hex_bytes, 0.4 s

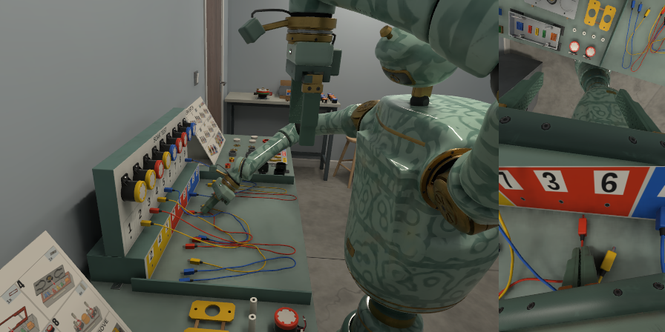R -141 603 1047, -67 71 -22, -31 0 95, 1. L 83 129 491, 0 100 0, 0 0 100, 110. Base. Camera 620, 1 38 93, 100 -4 0

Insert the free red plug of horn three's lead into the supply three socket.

8157C08407F27EA7F5CCA800800800800800800000800800800
